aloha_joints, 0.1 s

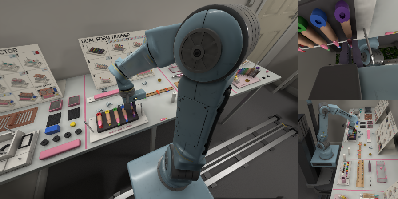R joints 26 7 49 124 -21 78 0, 337 111 71, -28 0 -96, 0 -100 0, 9. Torso joints 296. Base. Camera 12 154 502, 61 -25 -75, -38 -92 0
[0.461, 0.125, 0.851, 2.163, -0.371, 1.367, 0.008, 0.13, 0.296, 0.000, 0.000, 0.000]

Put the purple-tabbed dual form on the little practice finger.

[0.457, 0.128, 0.851, 2.167, -0.370, 1.355, 0.020, 0.10, 0.296, 0.000, 0.000, 0.000]
